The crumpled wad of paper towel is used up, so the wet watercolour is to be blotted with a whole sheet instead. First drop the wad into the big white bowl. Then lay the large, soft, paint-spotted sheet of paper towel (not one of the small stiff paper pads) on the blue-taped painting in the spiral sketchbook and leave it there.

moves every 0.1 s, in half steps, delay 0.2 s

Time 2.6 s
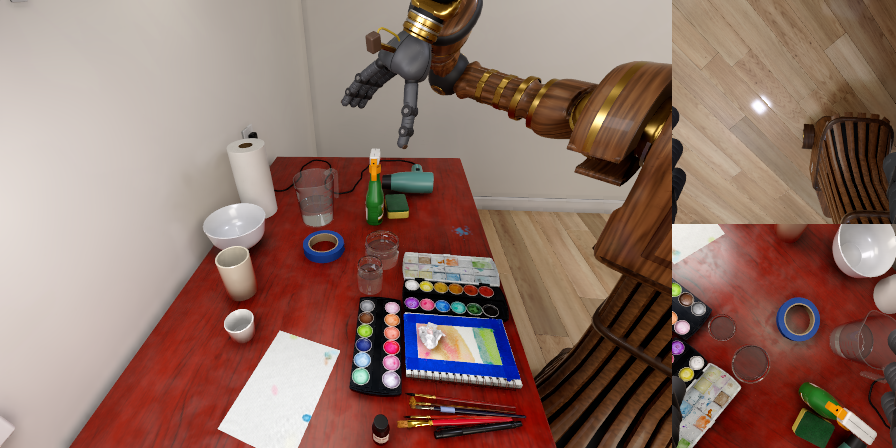C536 R513553406457590503446472579126t500425645i523574647m500574647r477574647e563550469 L631593221500600500442500581126t500576645i523426647m500426647r477426647e703493244

hold
Ri500503499r500503499
Ri500511495r500511495
Ri500517491r500517491
Ri500521487r500521487
Ri500516489r500516489
Ri500511492r500511492
Ri500507495r500507495
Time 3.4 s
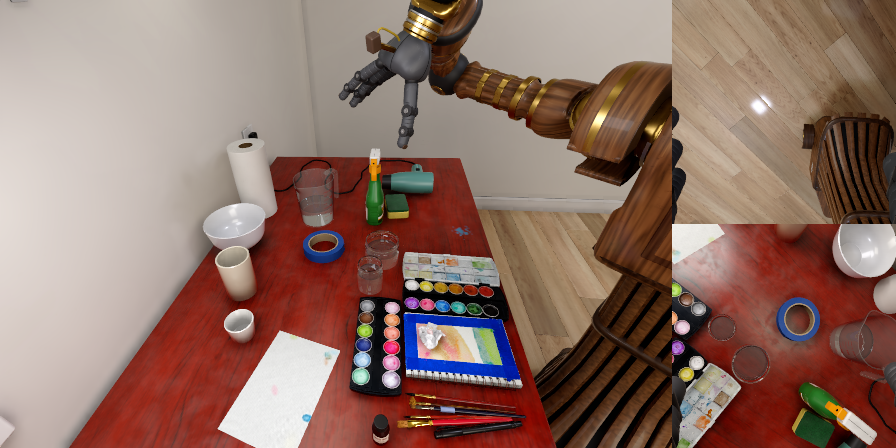C536 R513553406457590503446472579126t500425645i523589639m500574647r477589639e563550469 L631593221500600500442500581126t500576645i523426647m500426647r477426647e703493244

hold
Ri500502498r500502498
R500494500e500496500 L500494500
R500482500i500501499r500501499e500484500 L500482500e500484500
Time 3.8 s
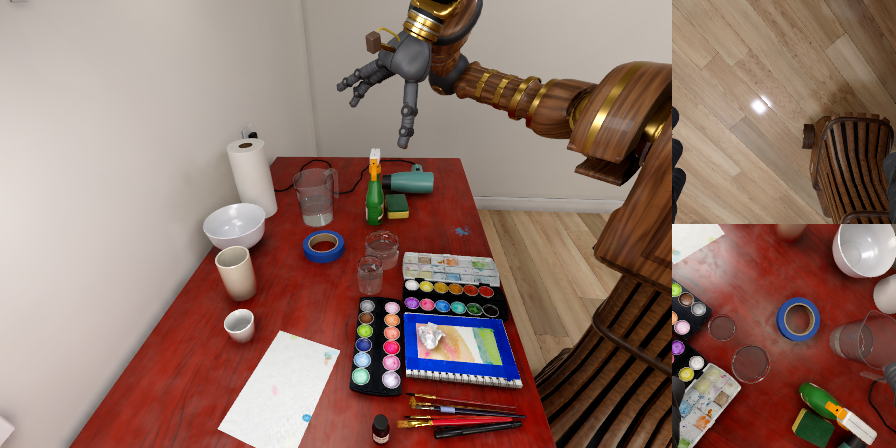C536 R513553406457590503446472579126t500424645i523602630m500574647r477602630e563550469 L631593221500600500442500581126t500576645i523426647m500426647r477426647e703493244

R500468500i500502498r500502498e500468500 L500468500e500468500
R502454499e528418514 L503456501e501458502
R502444499i500504497r500504497e551382521 L503446501e502454506
R502446499e533410510 L502448499e501456504
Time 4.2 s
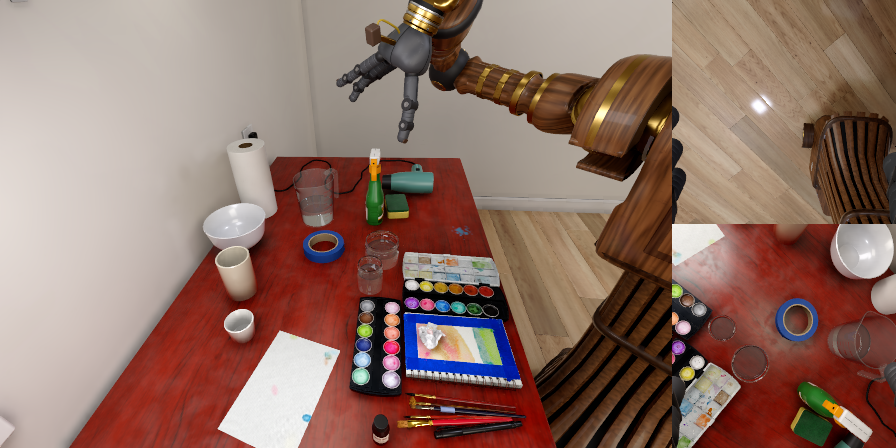C536 R513549406457590503446472579126t500424645i523600632m500574647r477600632e564546469 L631589221500600500442500581126t500576645i523426647m500426647r477426647e703489244

R502454499i500503497r500503497e504452501 L500456500e500458500
R497460499i500501499r500501499e500462500 L498460501e500460500
R496462499e500460500 L498460501e500460500
R500462500e493470498 L500462500e499460498
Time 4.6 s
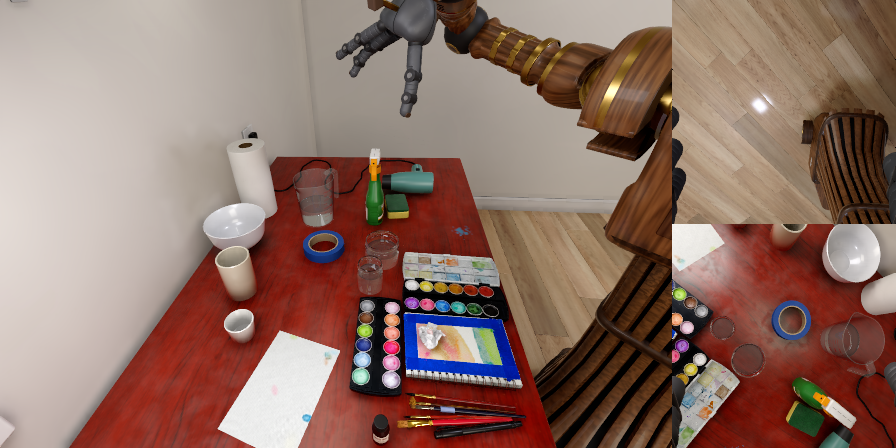C536 R514538406457590503446471579126t500424645i523602629m500574647r477602629e570526472 L632578221500600500442500581126t500576645i523426647m500426647r477426647e703479245

R504468501e455524486 L502470499e498464494
R502484499e449550479 L502484499e498478494
hold
hold
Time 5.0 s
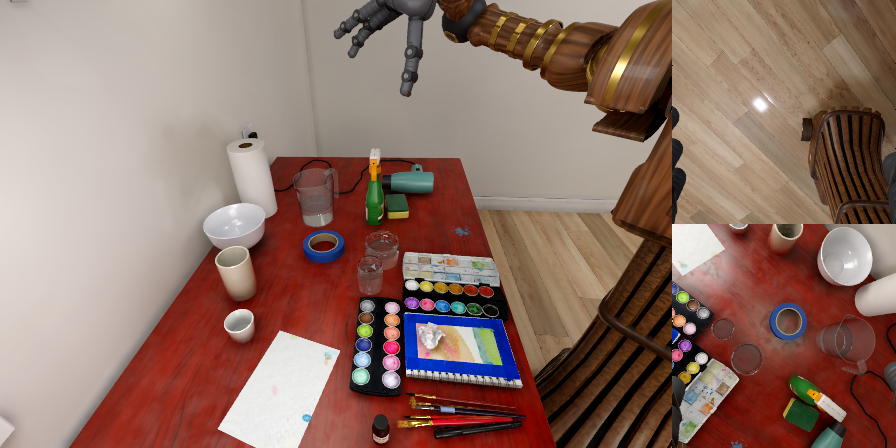C536 R514530406457590503446472579126t500424645i523603629m500574647r477603629e567523471 L632570221500600500442500581126t500576645i523426647m500426647r477426647e703470245

hold
L504498501
Rt500502500m500498500
R501512491t500511500m500489500e489514493
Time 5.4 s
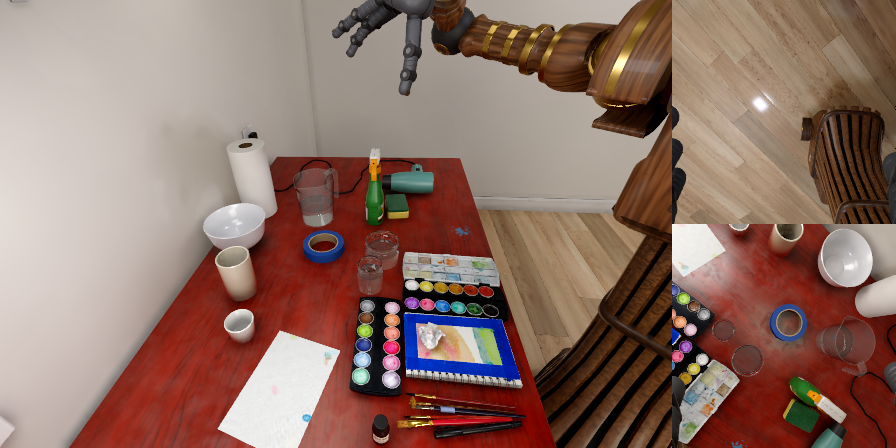C536 R513530405457590503446472579126t500424645i523603629m500574647r477603629e563527469 L631569221500600500442500581126t500576645i523426647m500426647r477426647e703469244

R504526480t500512500m500488500e481524487
R505522484t500511499m500489499e486514490
R502508495t500508499m500490499e496502495
R503500501500500500500t500506500m500489500
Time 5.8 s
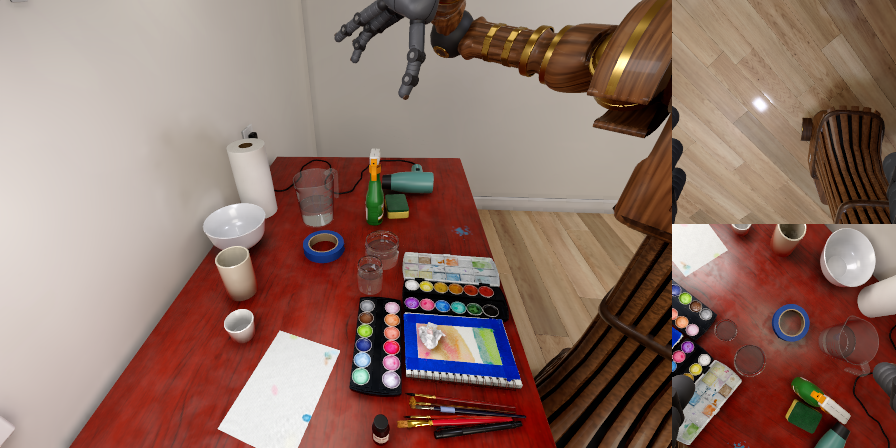C536 R513534403457590503446472579110t500435646i523603629m500562647r477603629e561529468 L631569221500600500442500581126t500576645i523426647m500426647r477426647e703470244

R503498501t500506500m500488500
Rt500506500m500487500
Rt500508500m500495500
Rt500508500m500495500
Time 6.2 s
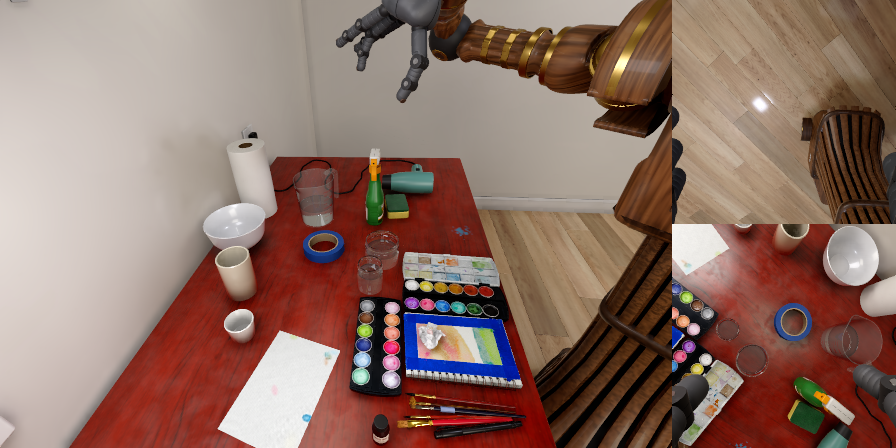C536 R514534403457590503446471579092t500441645i523603629m500551647r477603629e561530468 L632569221500600500442500581126t500576645i523426647m500426647r477426647e703470244

Rt500509500
R500502500t500509499
R496508495500498500500t500503500i500499501m500490500r500499501
R490520484500494500500t500498500i500499500m500499500r500499500
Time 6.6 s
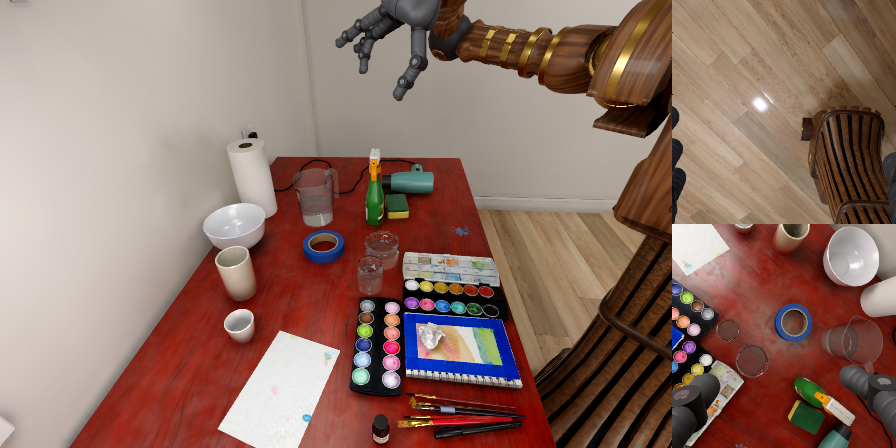C536 R514534403457590503446471579075t500451645i523603629m500543647r477603629e561530468 L632569221500600500442500581126t500576645i523426647m500426647r477426647e703470244

R487532475499492498500t500502500i500500499r500500499
R485542467499490498500t500504500i500501499r500501499
R482554460499486498500e482536483
R482566453499484498500e482542483
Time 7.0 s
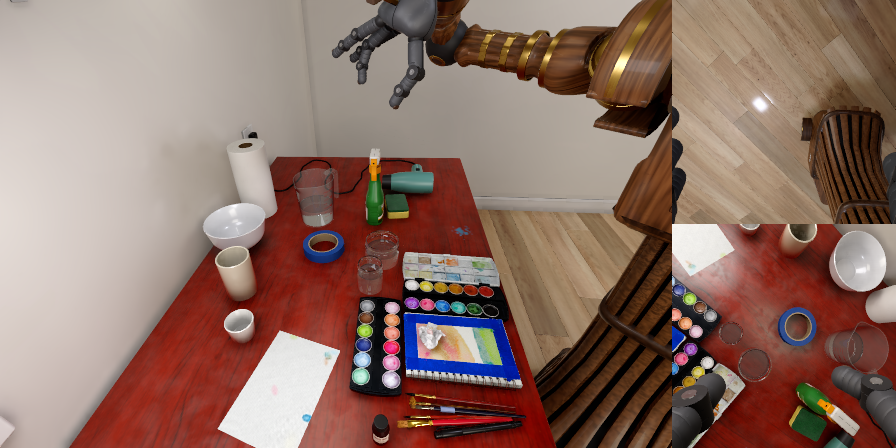C536 R511540399458591501443472577070t500453645i523602629m500541647r477602629e558535465 L631569221500600500442500581126t500576645i523426647m500426647r477426647e703470244

R485576448497484499500e480554479
R487584443495482498500
R494592439494480496500
R500598437492480496500
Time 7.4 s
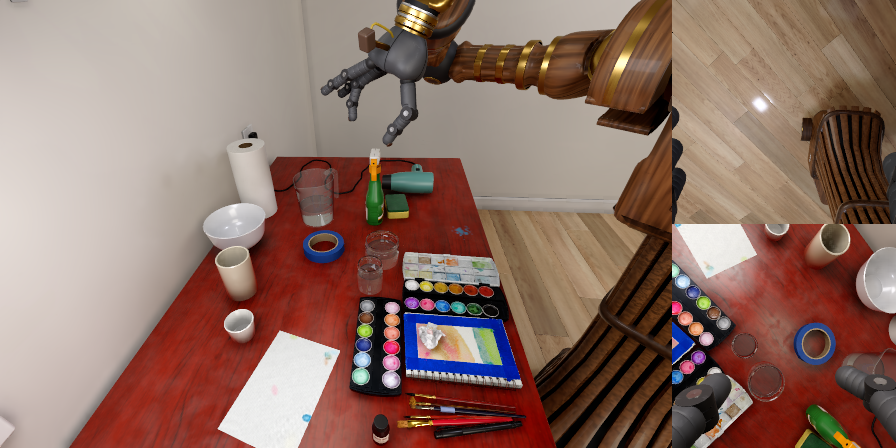C536 R508553389459591496434473571068t500456645i523603629m500541647r477603629e554543462 L631569221500600500442500581126t500576645i523426647m500426647r477426647e703469244

R508604438491480499500
R517604439490480497500
R525602443490482497500
R532602445489484498500
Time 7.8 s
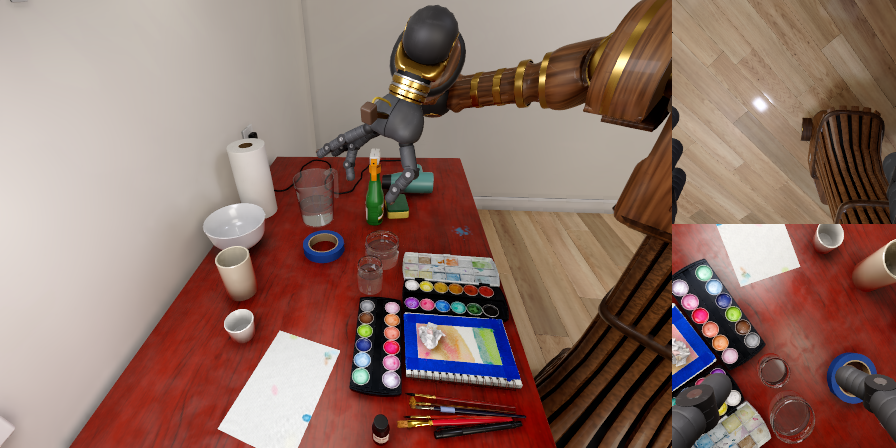C536 R508575375463592486424479561068t500456645i523603629m500542647r477603629e553561456 L631569221500600500442500581126t500576645i523426647m500426647r477426647e703469244

R538596451487486498500 L501498502
R545588457487488498500
R547582463489490498500 L500500500
R542576469489492498500 L499500498
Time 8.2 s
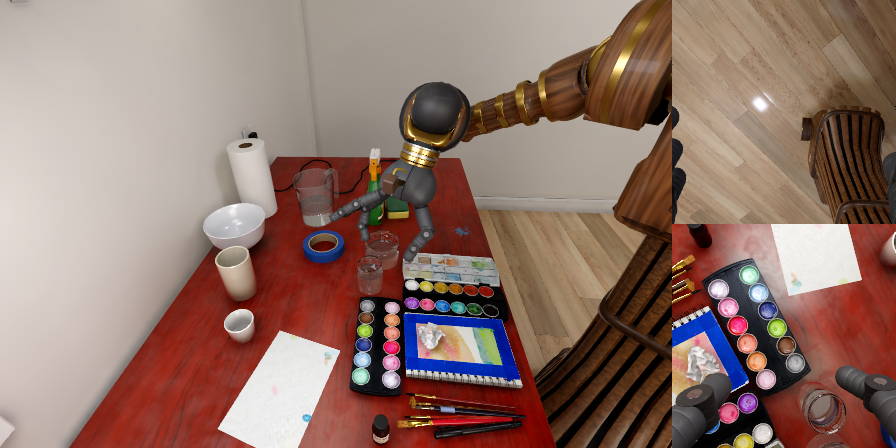C536 R516600362468591472415486551068t500456645i523603629m500542647r477603629e563585451 L632569222500600500441500581126t500576645i523426647m500426647r477426647e703469245

R542566473490494497500 L497500499
R542554480491496499500
R539546485492498501500
R535538486494498500500 L504498501
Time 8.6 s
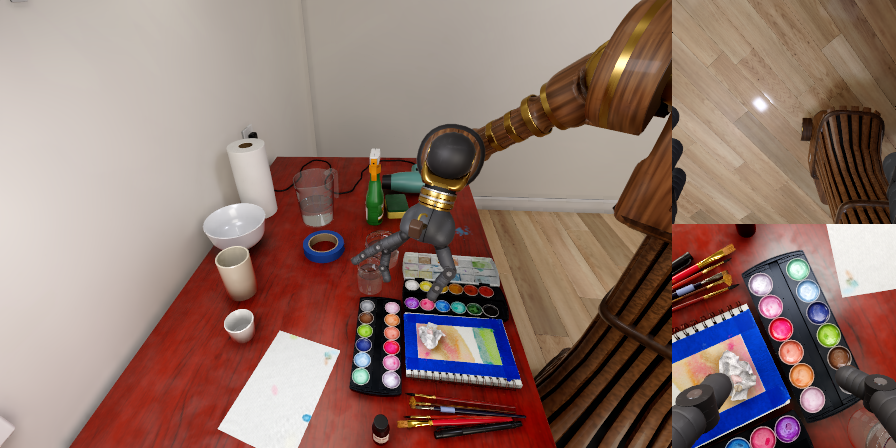C536 R524615355471589464413491548068t500456645i523603629m500542647r477603629e573596449 L631569221500600500442500581126t500576645i523426647m500426647r477426647e702469245

R528530490496500499500
R521522493496500499500 L500500500
R513514495
R508508499
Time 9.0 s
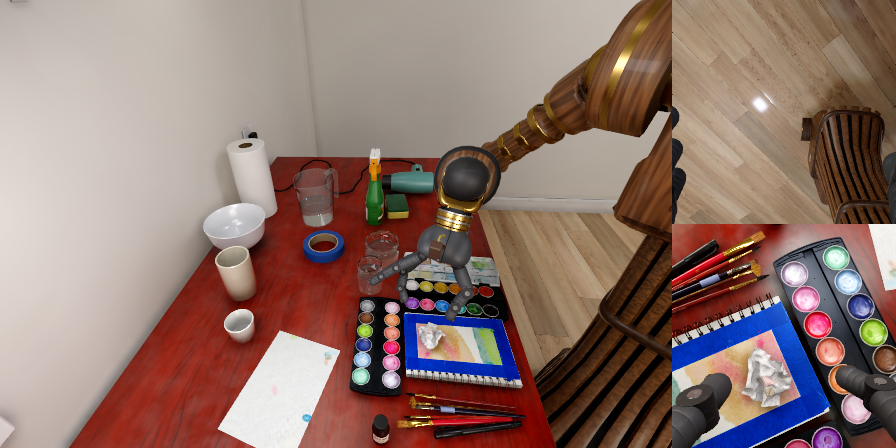C536 R532623352471587460412493547068t500456645i523603629m500542647r477603629e584604447 L632569221500600500442500581126t500576645i523426647m500426647r477426647e703469244

hold
hold
R500506500t500501500m500498500
R500516500t500505500m500495500
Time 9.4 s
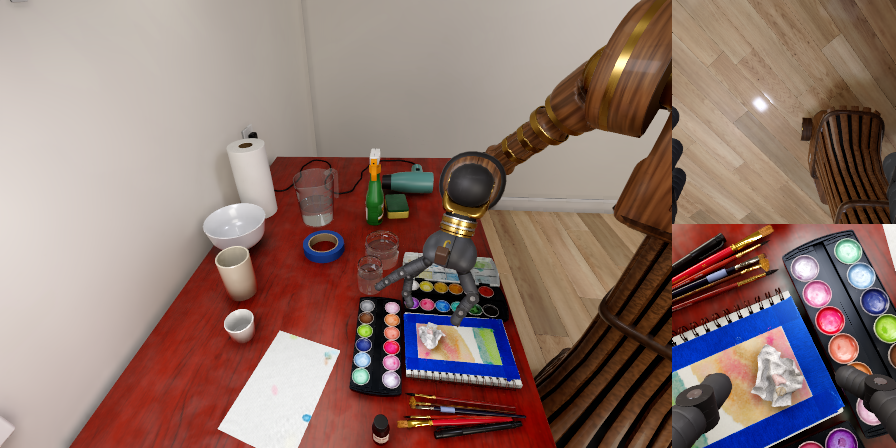C536 R534626352472586459412494547068t500456645i523603629m500542647r477603629e588606447 L631569221500600500442500581126t500576645i523426647m500426647r477426647e703469244

R502530499
R503542497t500505500m500495500
R505548496t500501500m500499500
R504546499t500504499i500498502m500494499r500498502
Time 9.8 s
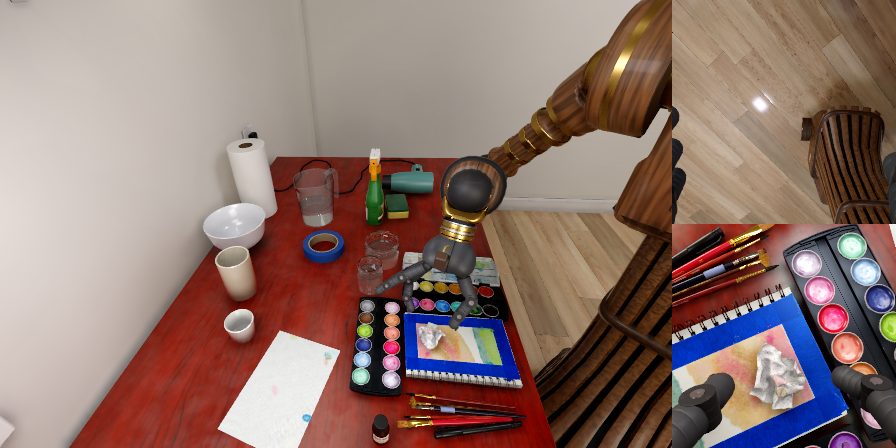C536 R534629352472587459412494547061t500459645i523603629m500538647r477603629e591608445 L631569221500600500442500581126t500576645i523426647m500426647r477426647e703469244

R502534499t500503500i500500501m500499500r500500501
R502520499t500504499i500499501m500495499r500499501
R502510499t500501500i500500499m500501500r500500499
hold
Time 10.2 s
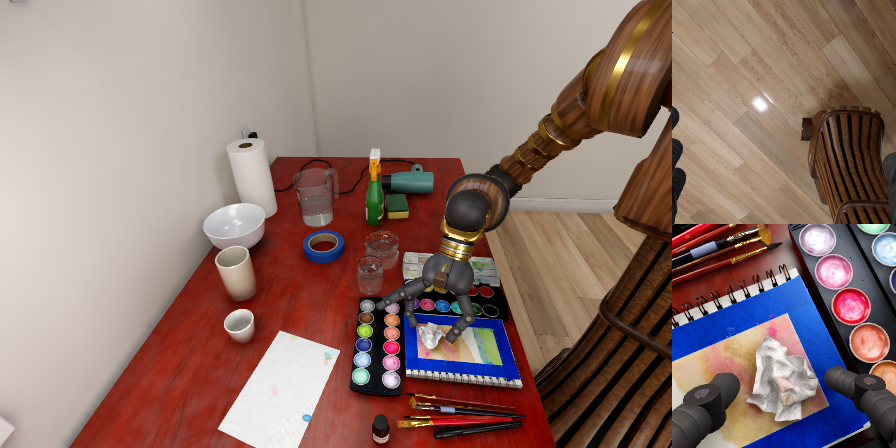C536 R534639351472586458412494547054t500462645i523602629m500534646r477602629e599613442 L631569221500600500442500581126t500576645i523426647m500426647r477426647e703469244

Ri500503497m500502501r500503497
Rt500504500i500503497m500496500r500503497
Rt500505500m500495500
Rm500495500
